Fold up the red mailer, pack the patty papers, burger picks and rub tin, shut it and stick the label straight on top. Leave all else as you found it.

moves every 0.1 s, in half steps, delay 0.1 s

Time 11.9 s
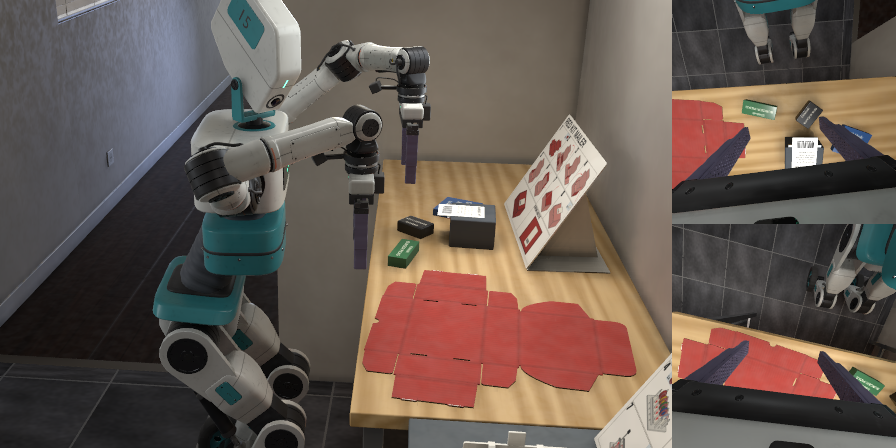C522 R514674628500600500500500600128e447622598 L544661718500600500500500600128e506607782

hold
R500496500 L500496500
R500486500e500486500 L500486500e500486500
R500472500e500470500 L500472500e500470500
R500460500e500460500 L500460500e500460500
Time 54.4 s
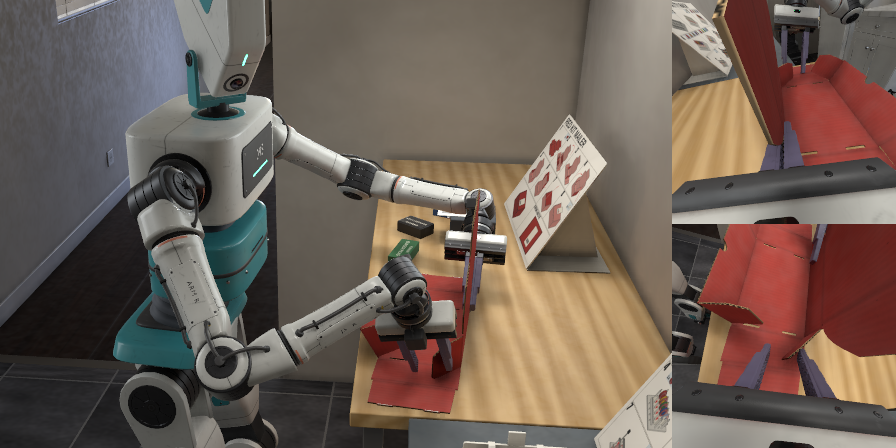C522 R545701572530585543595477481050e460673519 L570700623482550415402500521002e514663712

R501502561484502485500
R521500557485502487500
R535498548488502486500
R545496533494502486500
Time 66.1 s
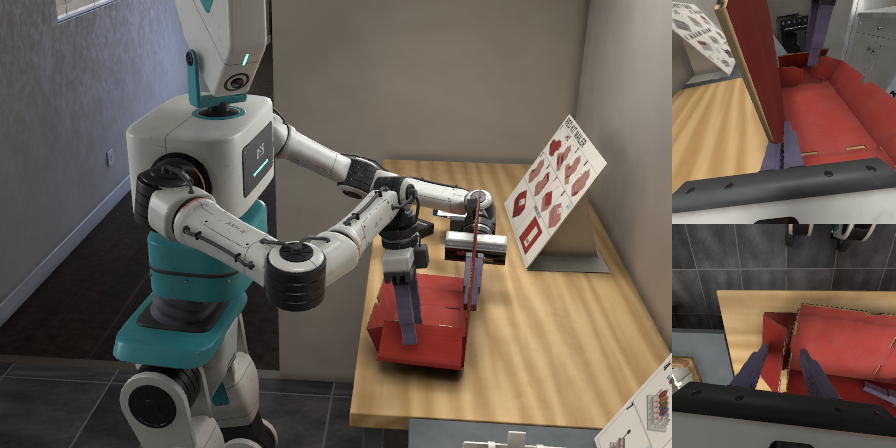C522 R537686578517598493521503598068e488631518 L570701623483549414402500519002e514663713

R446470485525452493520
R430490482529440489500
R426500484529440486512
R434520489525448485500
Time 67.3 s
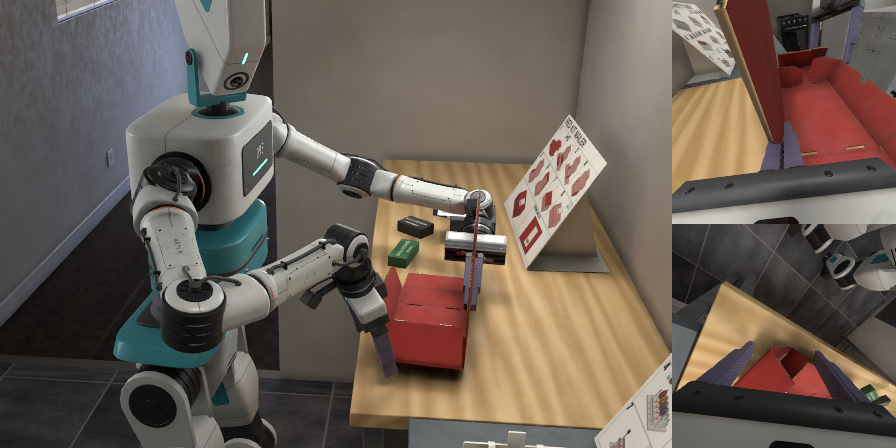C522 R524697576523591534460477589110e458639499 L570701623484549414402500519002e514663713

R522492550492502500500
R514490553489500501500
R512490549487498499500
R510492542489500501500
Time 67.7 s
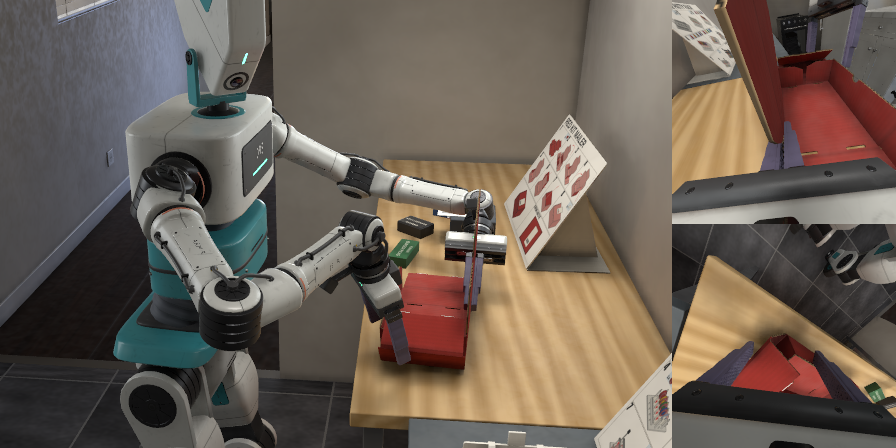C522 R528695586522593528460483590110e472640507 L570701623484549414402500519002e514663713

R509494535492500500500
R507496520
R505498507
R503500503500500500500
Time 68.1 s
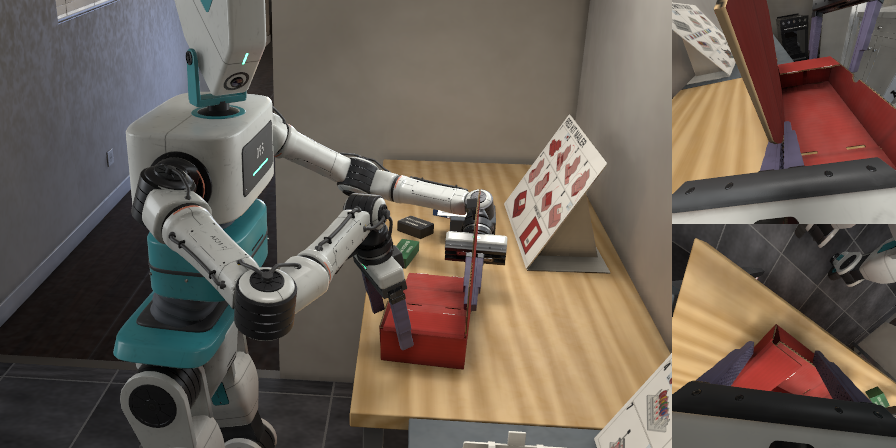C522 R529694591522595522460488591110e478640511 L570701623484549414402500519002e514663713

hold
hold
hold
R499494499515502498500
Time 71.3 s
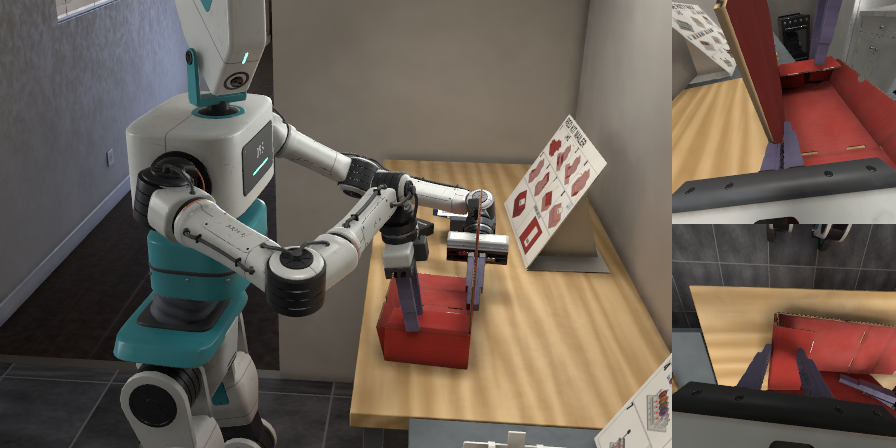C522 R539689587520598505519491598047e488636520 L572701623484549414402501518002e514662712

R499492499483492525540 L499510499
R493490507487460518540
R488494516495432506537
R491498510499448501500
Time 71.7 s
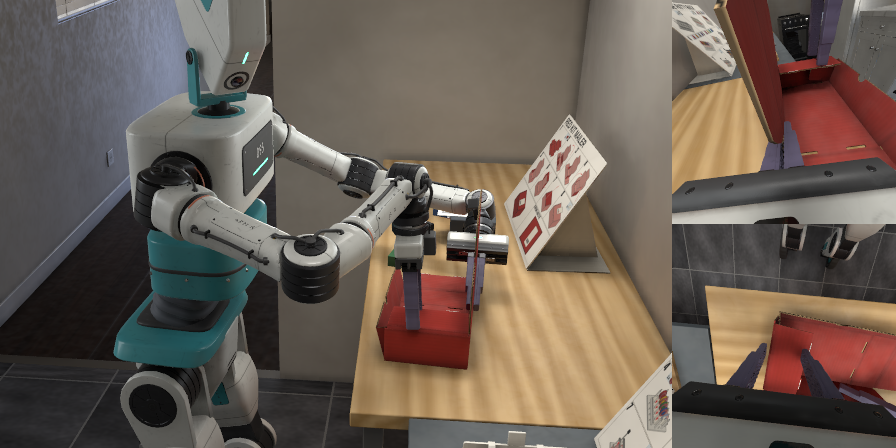C522 R538687589508600499499501600085e493633526 L572701623484549414402501518002e514662712

hold
hold
hold
hold
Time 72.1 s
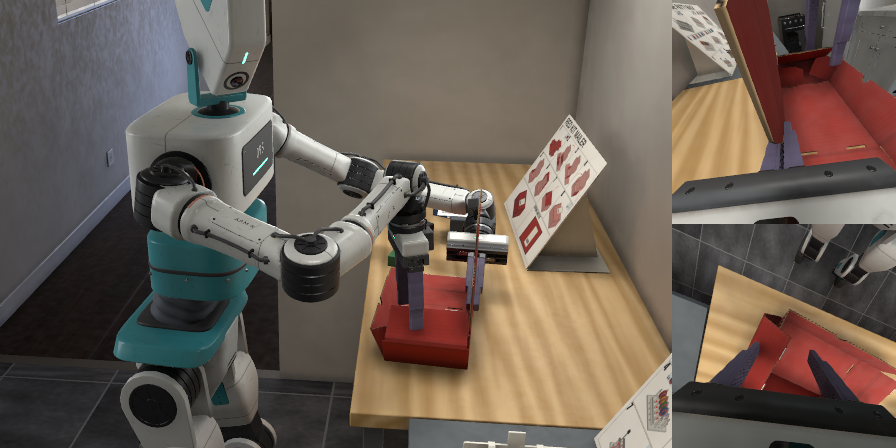C522 R537687590508600500484501599090e493633526 L572701623484549414402501518002e514662712

hold
hold
R471502496496464502497e491494486
R442502490494430503495e479492470
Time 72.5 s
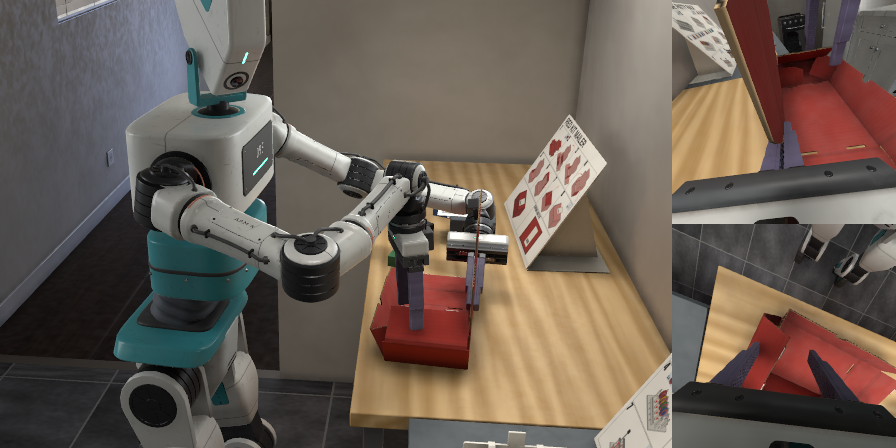C522 R536687589508600500480502598090e493632525 L572701623484549414402501518002e514662712

R431500486493420505500e476494467
R436502487492424503500e479496473
R463510490488450486500
R490518493487476467500
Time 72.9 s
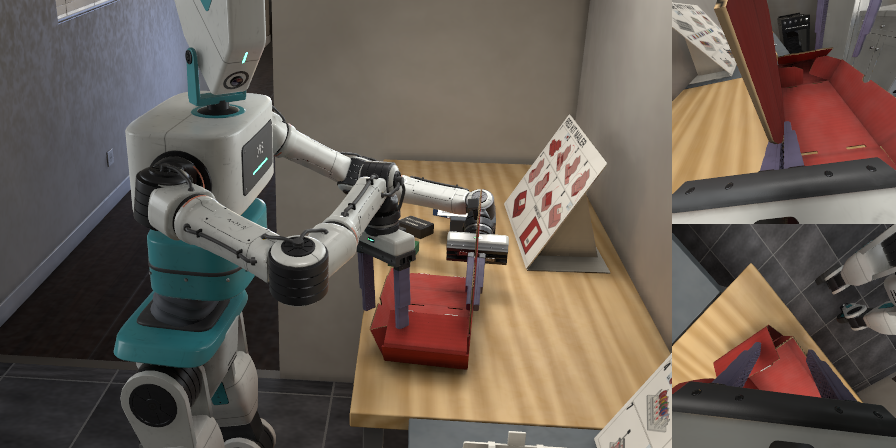C522 R523687587510600498431508572085e488631518 L572701623484549414402501518002e514662712

R503520494488488457500
R508518497490492458500
R522510496496496475500
R535504494
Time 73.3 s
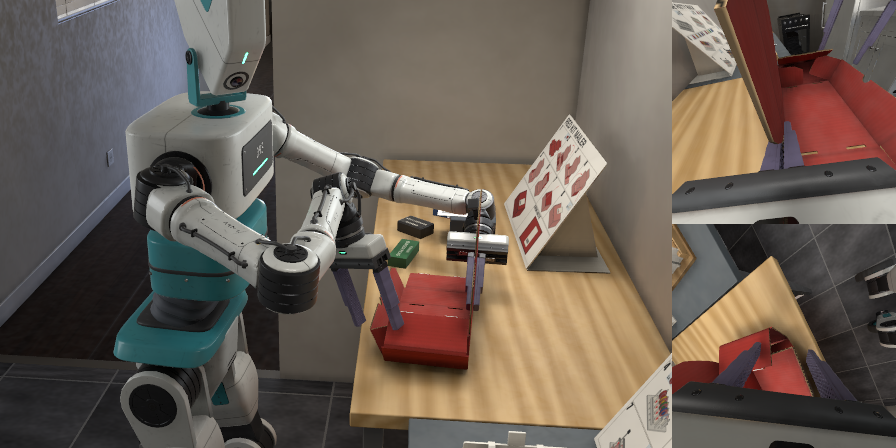C522 R523691586539592492431535563085e485634516 L572701623485549414402501518002e514662712

R542502492500500500500
R542502495
R529506507501502501500
R515510519502502504500
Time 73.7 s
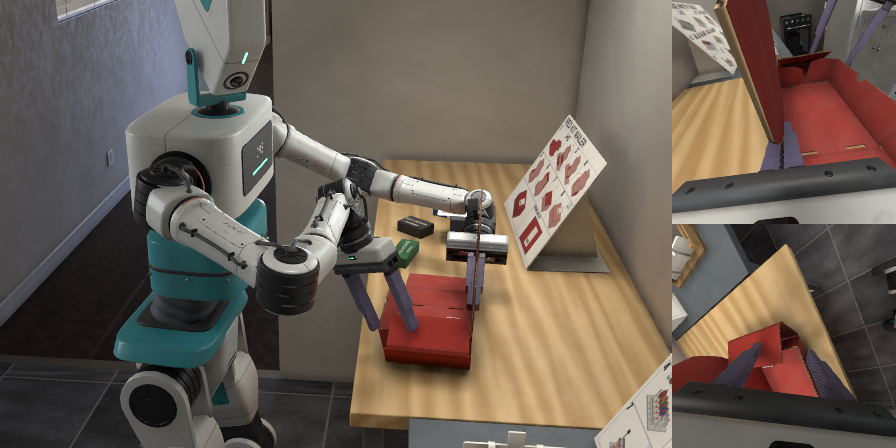C522 R531691585540591492431535563085e486634517 L572701623486549414401501517002e514663713

R510512528502500507500
R508510529502502507500
R507508531503504508500
R506508532505506513500
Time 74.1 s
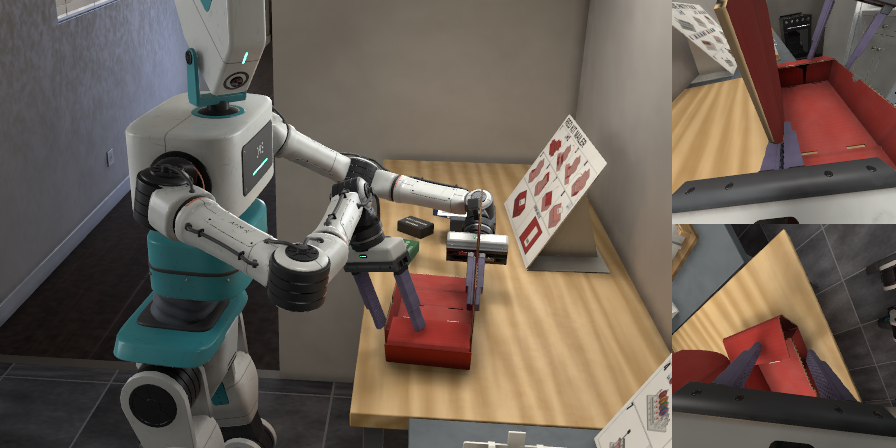C522 R533693590535593493430531565085e491635523 L572701623485549414402501517002e514663713

R506510529506506517500
R504514525506506517500
R502514515
R500512506503500506500
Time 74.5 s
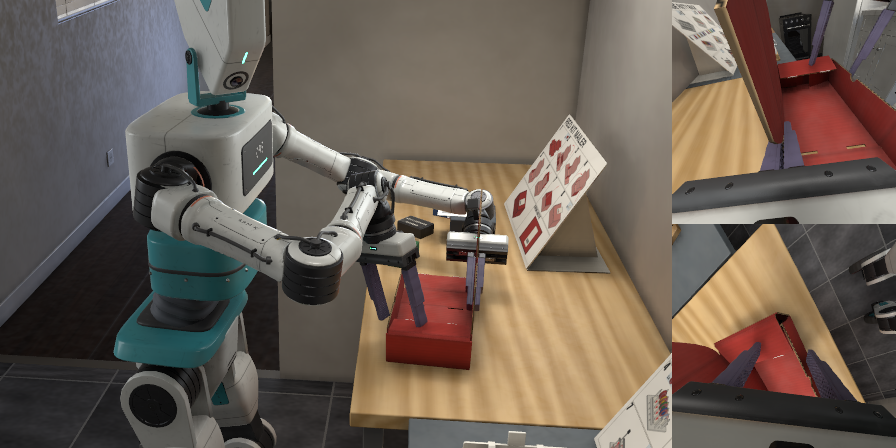C522 R534693597526597494431522569085e495635529 L572701623485549414402501517002e514663713

hold
hold
R495502479500498492500e485490475
R490492458499500480500e468488452
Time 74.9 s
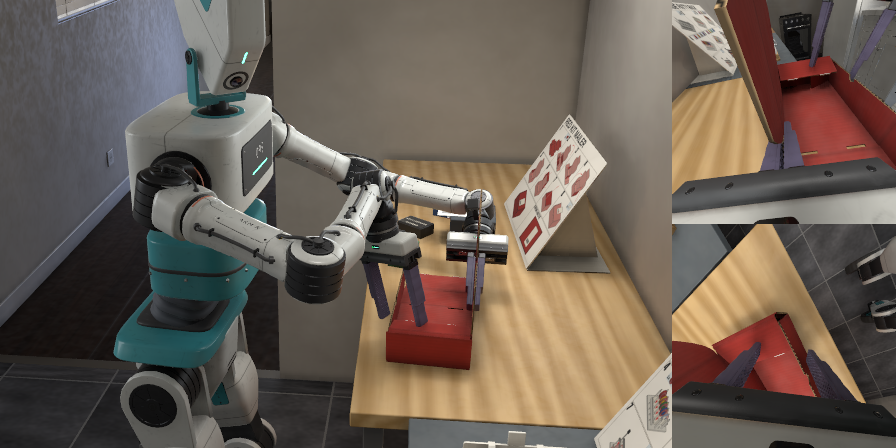C522 R534693597526596494431523569085e494634527 L572701623485549414402501517002e514663713

R483488444510512477500
R477492439525530479500
R471502430543546485500
R470514432554554495500
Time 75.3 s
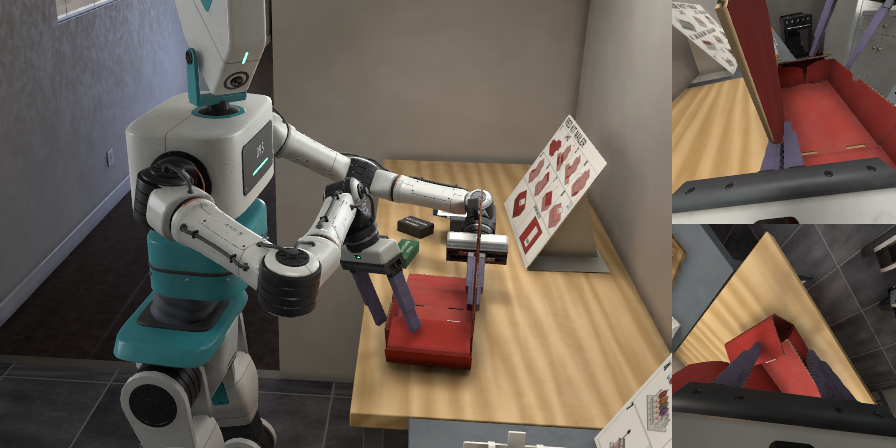C522 R530691585541591501446524581085e476637509 L572701623486549414401501517002e514663713

R480528457543538515500
R495534493524510527500
R514520523501484517500
R522502539481468497500
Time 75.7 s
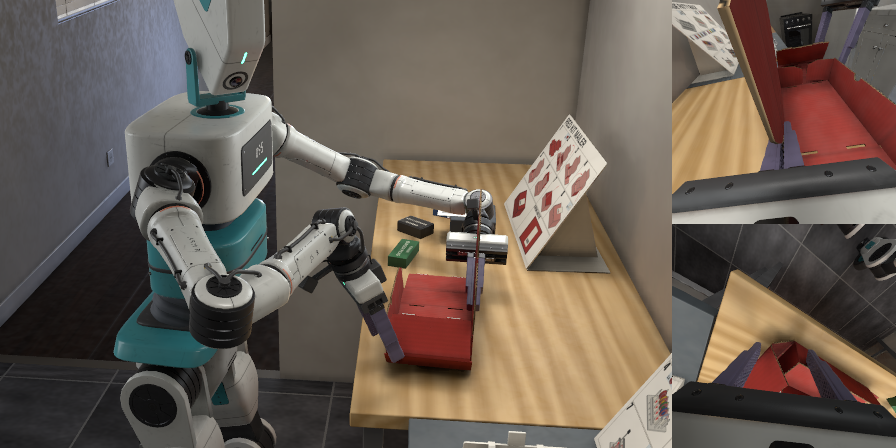C522 R527696578533593517463496593085e467639503 L572701622486549414401501517002e514663713

R523496540470458486500
R524496533465456485500
R519492518470464489500
R512486505476476494500e534478523
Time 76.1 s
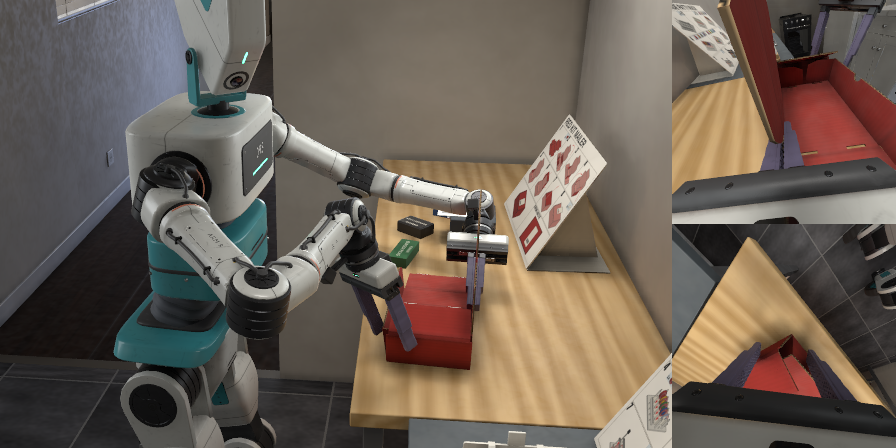C522 R531696585537593506438520576085e479638512 L572701623485549414402501517002e514663713

R506486500486488498500 L497510500501502501500
R503488506
R505490518499498499500
R509492532497498500500
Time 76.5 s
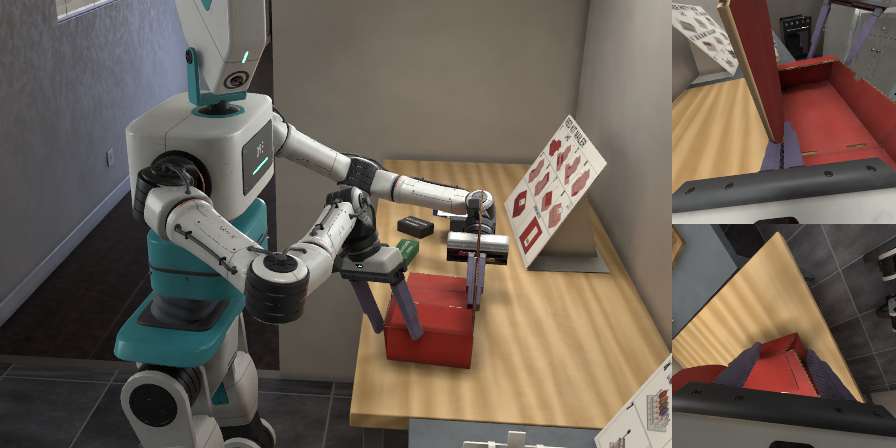C522 R532693586538593500432527569085e483635515 L572701623485548414402500518002e514662712

R510496536494500503500
R512498541496500507500
R510502539499498510500
R504510525498500514500
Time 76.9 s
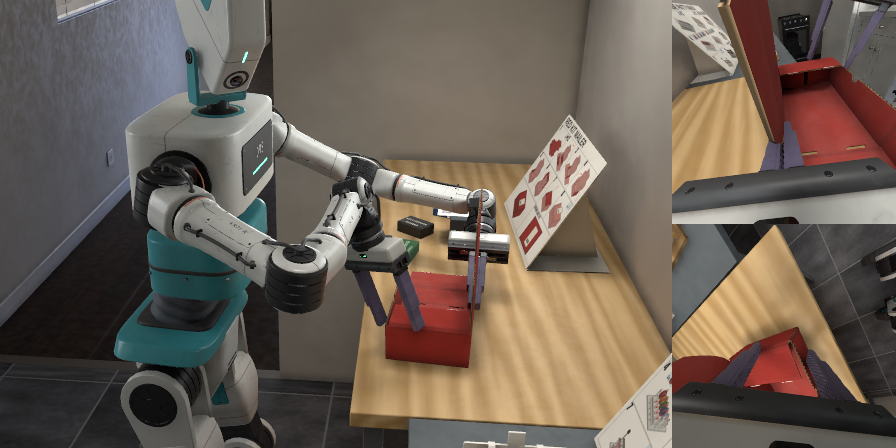C522 R533692592534594496433528568085e491634523 L572701624484549414402501518002e515662712

R502516524499502518500
R504520528502504518500
R503520527505502513500 L494510492
hold
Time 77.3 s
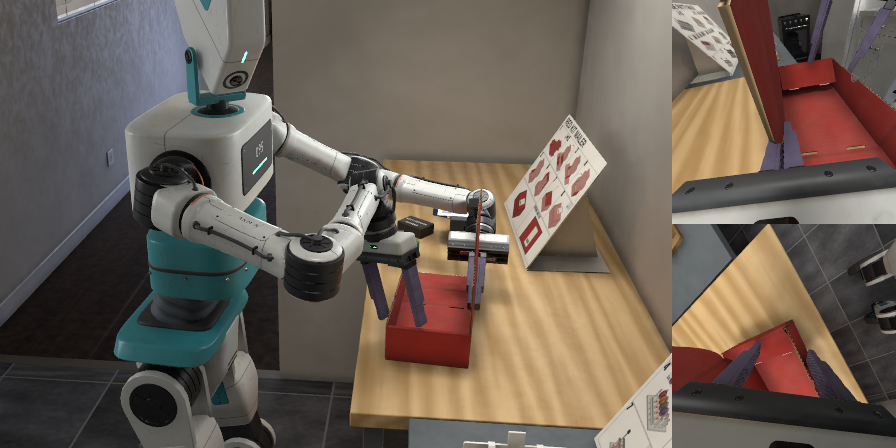C522 R534694597524597493432522570085e496635530 L572701623484549414402501518002e515662712

hold
hold
R500510503502502510500
R502516507502506515500
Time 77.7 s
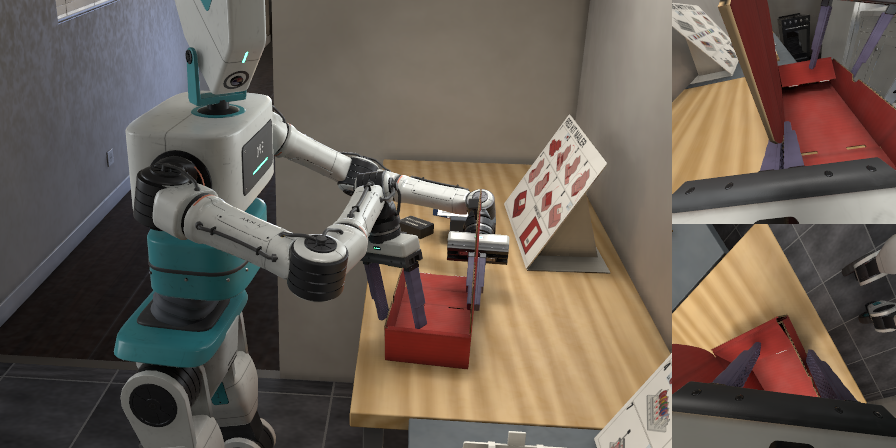C522 R534694597522597493431520570085e496635531 L572701623485549414402501518002e515662712

R500520508502508515500
R500522508499508513500
R497526506495510514500
R494530503492510517500
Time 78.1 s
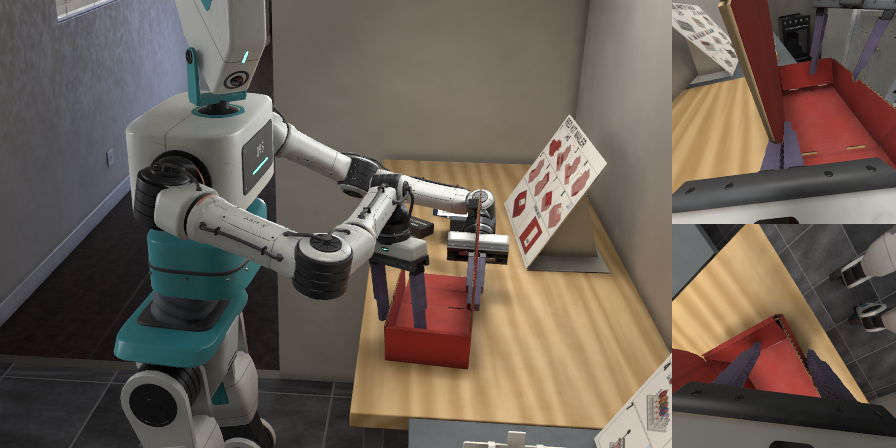C522 R534698599511599492433513573085e499637536 L572701623485549414402501518002e514662712

R494532500492510517500
R494530497494508516500
R497526489498504514500
R498520479502502513500
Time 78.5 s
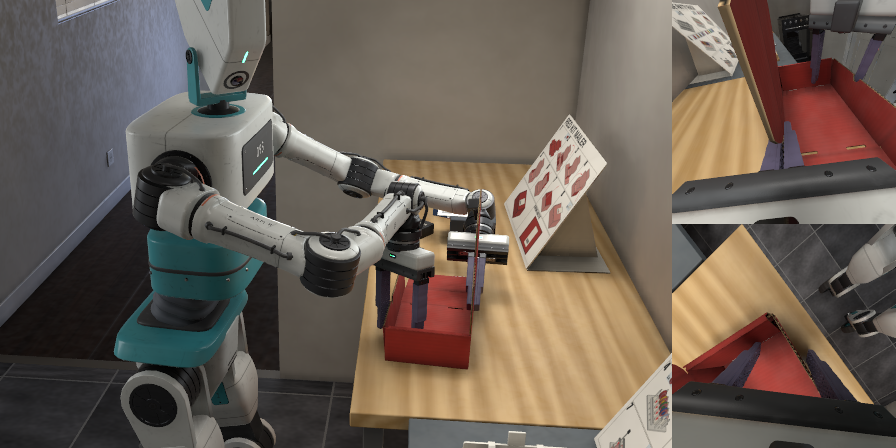C522 R533704599497599486436509577085e500639541 L572701623484549414402501518002e514662712

R499508472502502507500
R496502469
R496498466
R496494463
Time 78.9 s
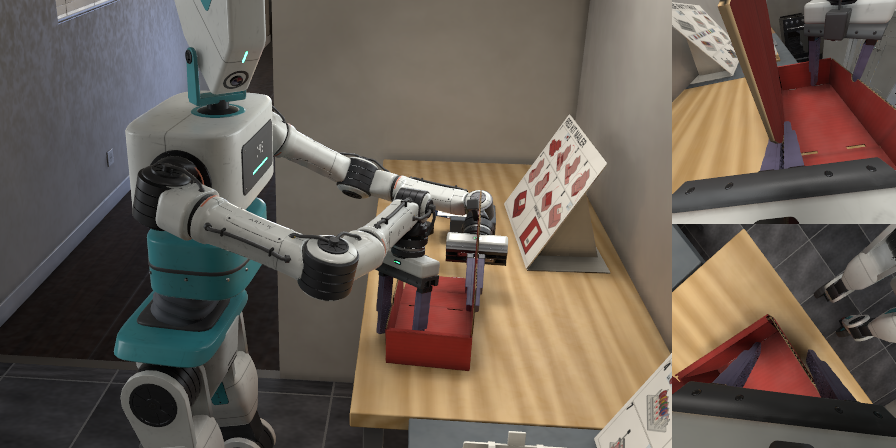C522 R533704596494599488436505576084e499639538 L571701621486549414401501517002e514663712

R493492464
R493490466
R495492473
R499494477
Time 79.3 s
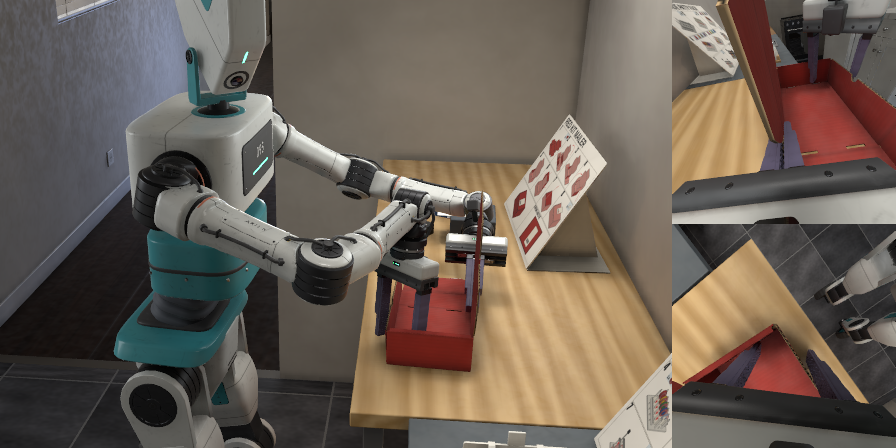C522 R532703592494599489435504576083e497638534 L571700620485547413401500517003e514663712

hold
R498498482
hold
hold
R489498482499466501500e495486485
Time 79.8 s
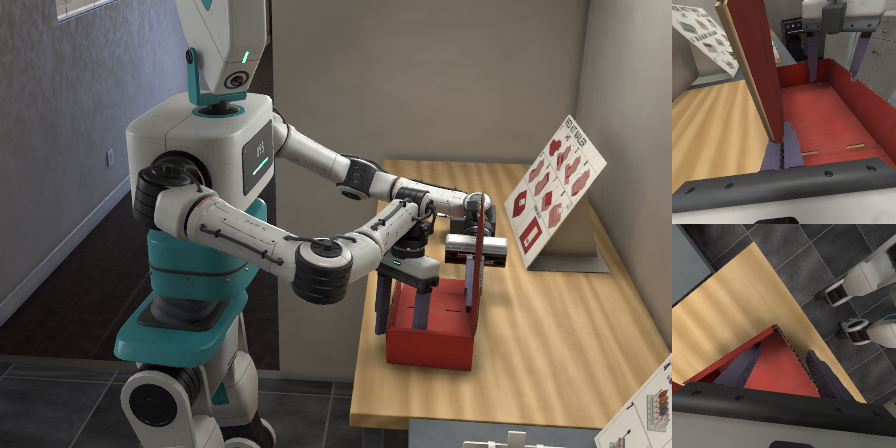C522 R532702591494599489434504575083e497638534 L571700620485547413401500516003e514663712

R482496481503426503500
R483496474506412500500
R490498464504408496500
R497498456503404494500
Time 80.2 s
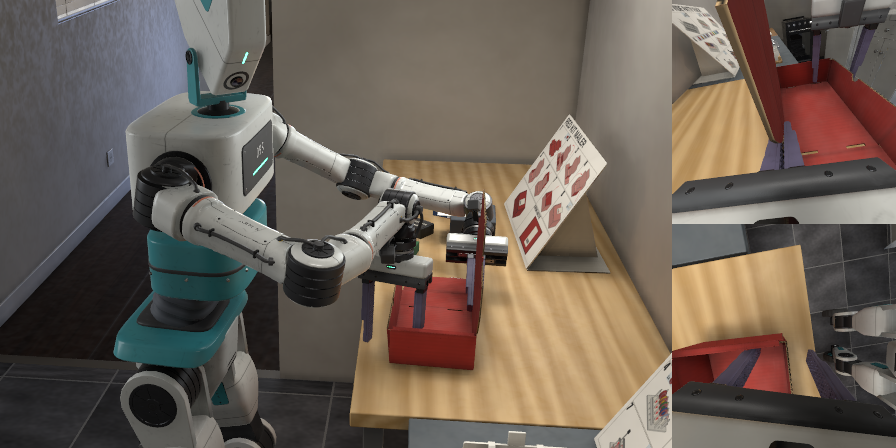C522 R528702586501600491402503521084e492636526 L572700621487547413401500515003e514663713

R504498455500402494488
R514500456495400493500e465480455
R522498458491400492475e473478467
R531496463487402491500e479480475
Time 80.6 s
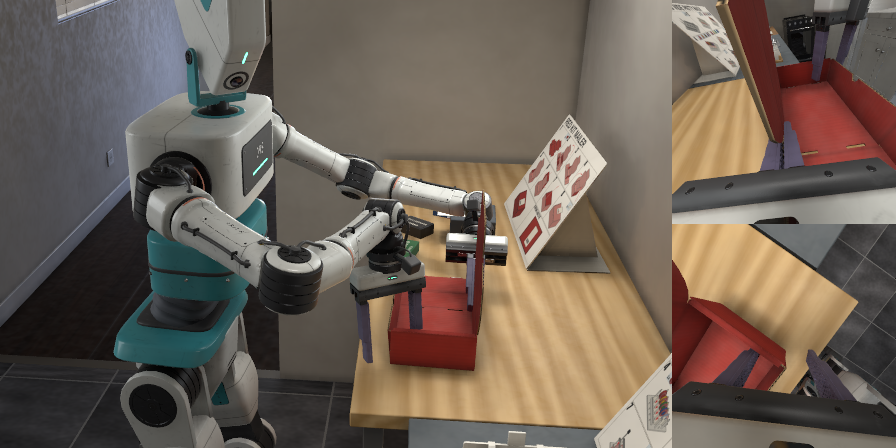C522 R530702579512599496416508447069e485633516 L572700621486547413401501516003e514663713

R534496466483402489478e482478478
R537494474481402491500
R534492480480410490485
R525492496485444492500
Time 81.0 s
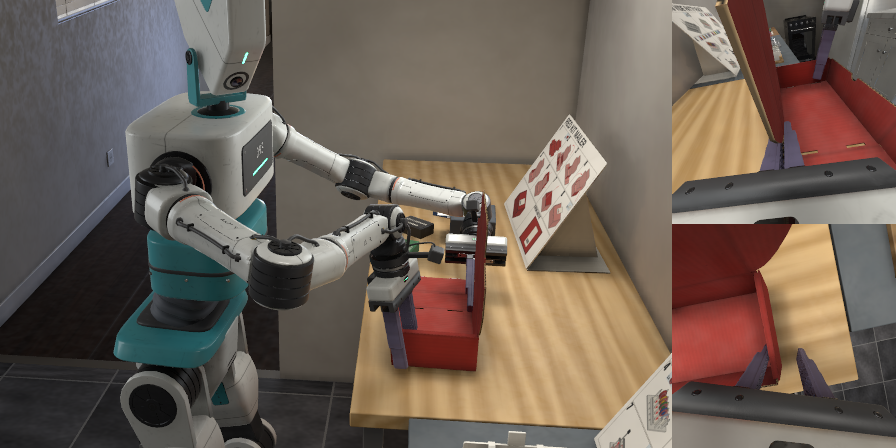C522 R537701576522598497474503404035e483629514 L572700620488547413401501514003e513664713

R511496502493482496486
R510496509
R508496510499502499487
R509496517
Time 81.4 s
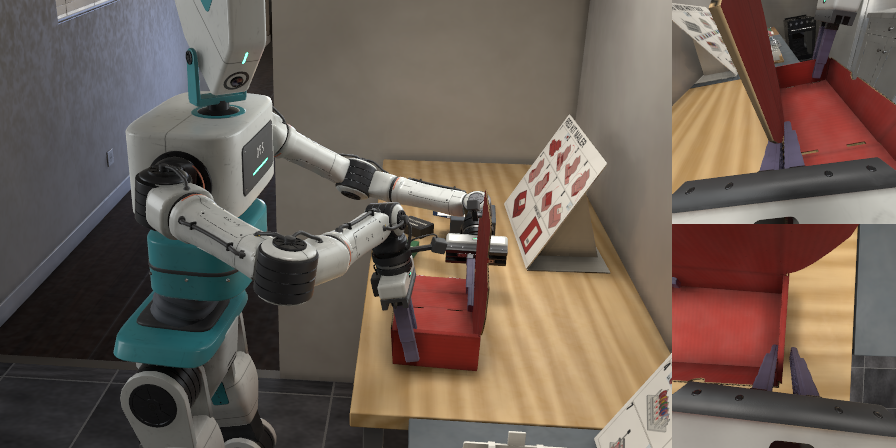C522 R539701579523597496483500401011e486629516 L572701621488548413401501514003e513664713

R508496518499502499494
R509496514500502497495
R512496505500504497495
R510496501500504497495
